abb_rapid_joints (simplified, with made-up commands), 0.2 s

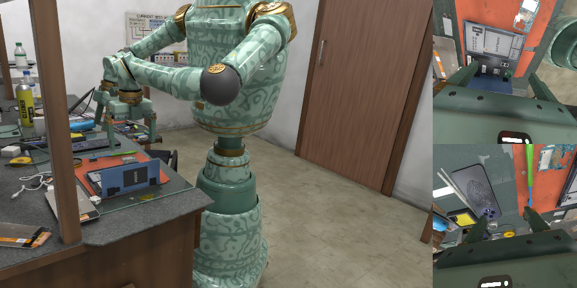R joints 53 41 -70 115 74 -104 99, 451 -167 104, 30 1 -95, -1 100 1, 80. L joints 67 25 -79 101 102 -114 -159, 429 83 120, -1 1 -100, -100 0 1, 110. Torso joints 346. Base. Camera 737 920 450, -55 -76 -35, -82 57 6
T_ROB_R: MoveAbsJ [53.1,41.0,-69.5,115.1,73.9,-104.2,99.1], v10, fine, tool0;
T_ROB_R: g_MoveTo 80.1;
T_ROB_L: MoveAbsJ [67.3,25.3,-78.9,101.5,101.9,-114.3,-159.2], v10, fine, tool0;
T_ROB_L: g_MoveTo 110.0;
Set_torso [345.8];
Set_base [0.0,0.0,0.0];

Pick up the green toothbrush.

T_ROB_R: MoveAbsJ [48.1,39.0,-72.4,118.2,59.0,-101.8,103.0], v200, fine, tool0;
T_ROB_R: g_MoveTo 60.1;
Set_base [0.1,-0.2,0.0];
